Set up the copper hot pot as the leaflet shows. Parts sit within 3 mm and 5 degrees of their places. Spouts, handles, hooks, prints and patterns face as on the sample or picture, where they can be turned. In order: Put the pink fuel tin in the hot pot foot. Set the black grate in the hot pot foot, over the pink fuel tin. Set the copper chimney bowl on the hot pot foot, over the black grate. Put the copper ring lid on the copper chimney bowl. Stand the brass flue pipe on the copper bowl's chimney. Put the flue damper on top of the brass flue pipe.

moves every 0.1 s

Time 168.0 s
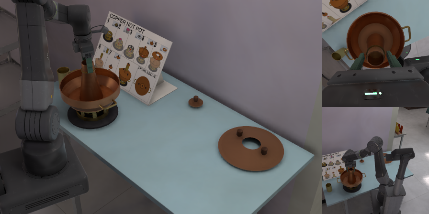C538 R426761644503600501537500407066e402645575

R501499498
hold
hold
R500492499
R500483499
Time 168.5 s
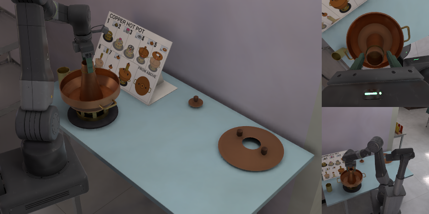C538 R426760644503600501537500407066e402645574

R501468499
R504459497
R520469493500499500500
R539486488500498500476
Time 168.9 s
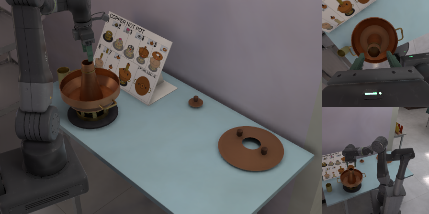C538 R430746643503600501538500407066e402642566

R550501486500498500500
R551510485500498500500
R551515485500498500500
R551517485499497500500
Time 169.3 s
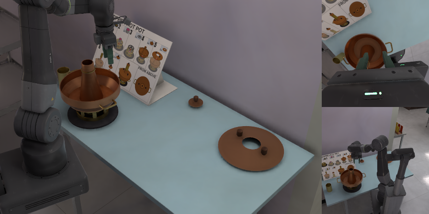C538 R451749637502600501540501409042e408643568

R551518486499497500500
R550519486500497499500
R550520485500497499500
R550520485500497500500
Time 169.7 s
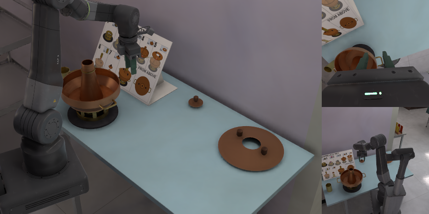C538 R473757630501600501545500411042e419647574

R550520486500497500500
R549520486500497499500
R548520485500497499500
R548520485500497500500
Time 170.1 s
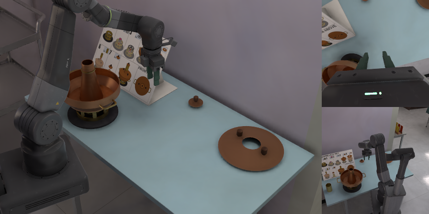C538 R495766624501600501549500413042e433653580

R548520486500497500500
R548520486499497499500
R548520486499497499500
R548520486500497500500
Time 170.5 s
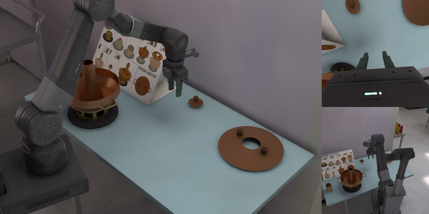C538 R516776618501600500553500415042e449662583

R548520485500497500500
R548520485500497500500
R548520486500497499500
R548521487500498499500
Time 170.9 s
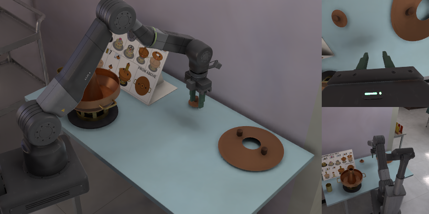C538 R538785611500600500557500418042e465674584

R547521487500498500500
R548521486500498500500
R548520485500498499500
R547520486500498499500
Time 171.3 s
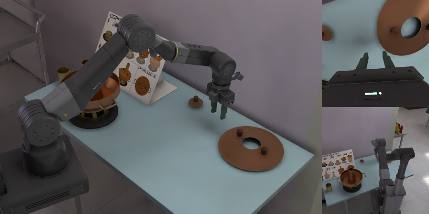C538 R559794605500600500559500419042e480691583

R546518487
R542517488
R531512491
R519507495
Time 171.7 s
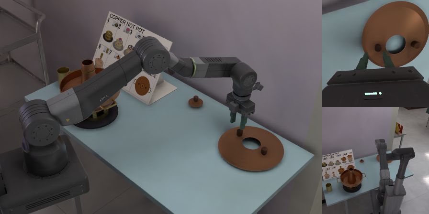C538 R577802600499600500560500420042e492710581

R508502497
hold
hold
hold
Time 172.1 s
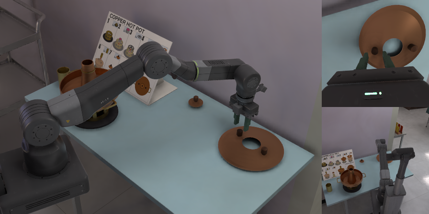C538 R579803599500600500560500420042e493713581

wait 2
R499498501
hold
R498499501
hold
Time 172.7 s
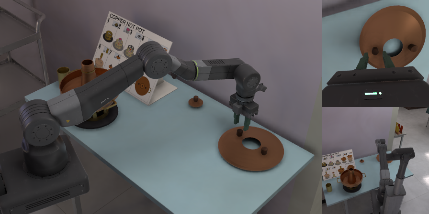C538 R579802600500600500560500420042e493713581

R499499500
hold
R499502499
R499506499
R499512499
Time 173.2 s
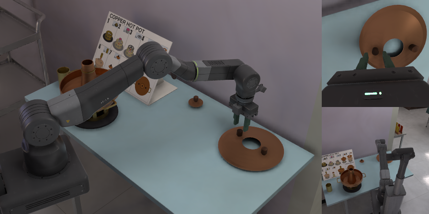C538 R579804600500600500560500420042e493713581

R499518499
R498519500
R499514500
R499507500
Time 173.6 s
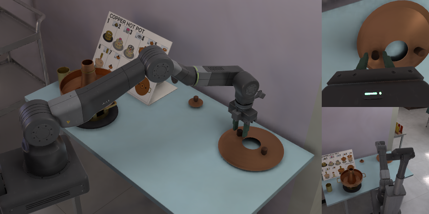C538 R579811600500600500560500420042e494717582

hold
hold
R499499500500500500460
R499499500500500500460
R499499500500500500460
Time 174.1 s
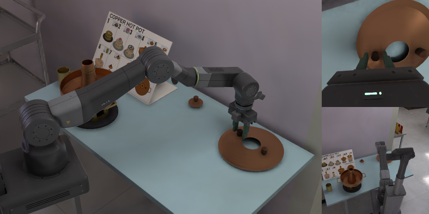C538 R579812600500600500560500420032e494718582

hold
R499499499500500500477
hold
R499498499
R499494499
R498488500
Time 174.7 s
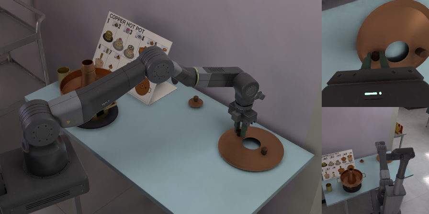C538 R579812599500600500560500420023e494717582

R495477502
R489467503
R479460507
R469457510
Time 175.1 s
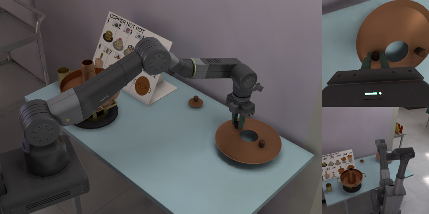C538 R574800601499600501560501420023e490706582

R463459512
R460462513
R458466513
R456467514
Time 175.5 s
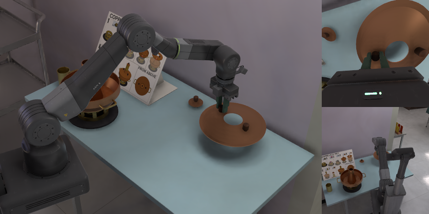C538 R557785607500600501560501420023e477685583

R455469514
R455470515
R455472515
R454472515
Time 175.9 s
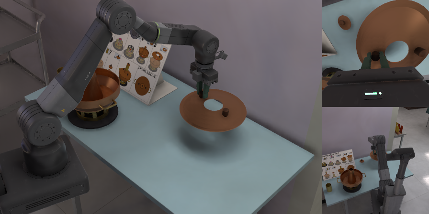C538 R538773614499600501560501420023e462670583

R454473515
R454474515
R453475515
R453475515
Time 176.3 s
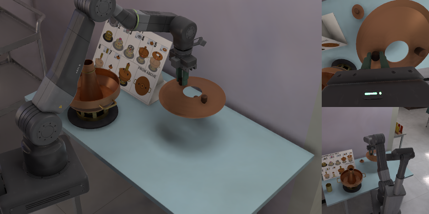C538 R517762621499600501560501420023e446659581

R453476515
R453478515
R452479516
R451479516
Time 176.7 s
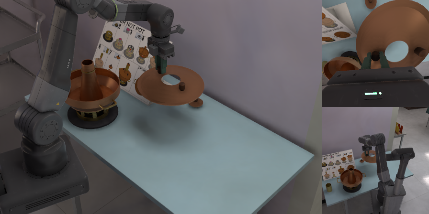C538 R497753629500600501560501420023e431652578

R451479515
R451480515
R451482516
R451483516
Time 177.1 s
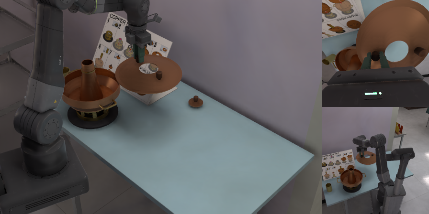C538 R476746636500600501560501420023e419647574

R451483516
R450484516500499499500
R449487516
R449488516
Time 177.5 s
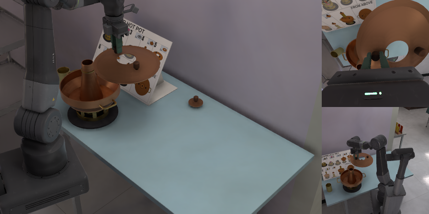C538 R454740644500600501560501420023e410644571

R449490516
R449493516
R450497517
R452500516
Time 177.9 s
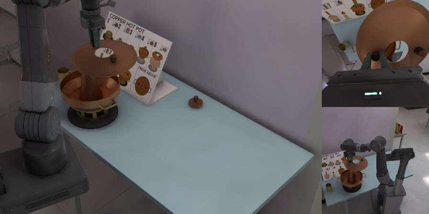C538 R432738652500600501560501420023e403644570

R458504514
R466506511
R477506507
R487504504
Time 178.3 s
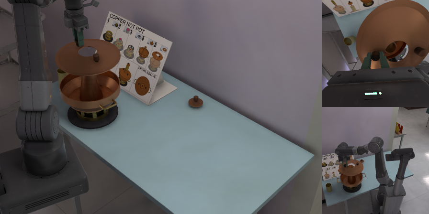C538 R417741657500600501560501420023e399644573

R495501501
hold
hold
R501498499498500499500
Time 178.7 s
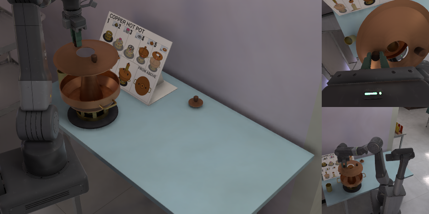C538 R415742657500600501560501420023e399645574

hold
R501500499497500499500
R501504499496500498500
R502513499496500497500
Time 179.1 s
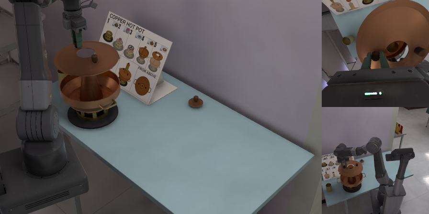C538 R416744658501600497560497420023e399645576

R501524499497500498500
R501532498
R501535498
R501535498
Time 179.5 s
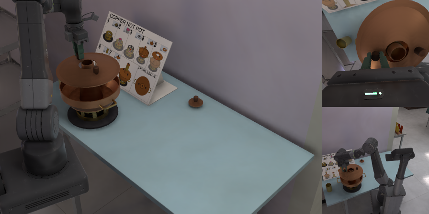C538 R416759658501600496560496420023e399648583

R500534498
R500530498
R500522498
R500514498
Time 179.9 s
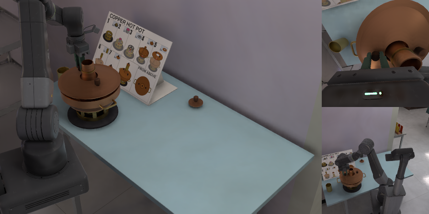C538 R416772658501600496560496420023e399652591

R500508499
R500505499
R501502498
R501501498500500499510
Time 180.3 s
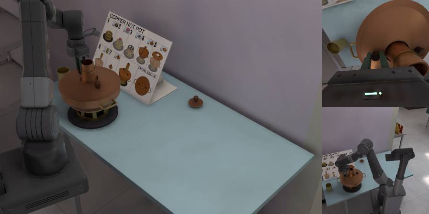C538 R416774658501600496560496420023e399653593

R500500498500500500508
hold
hold
R500500498499500499500
